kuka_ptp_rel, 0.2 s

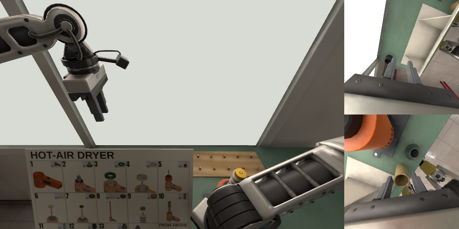R joints 82 23 -114 135 -114 77 157, 221 -66 901, 0 0 -100, -66 -75 0, 48. L joints 108 59 -91 110 -76 101 -24, 400 260 1131, 0 0 -100, -97 -24 0, 28. Torso joints 475. Base. Head 9 37. Camera 126 14 1362, 79 13 -61, 16 -99 0

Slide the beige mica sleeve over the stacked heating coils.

R: PTP_REL {A1 -1.15, A2 -0.09, A3 -0.95, A4 -0.89, A5 -1.60, A6 -0.49, A7 -0.19}
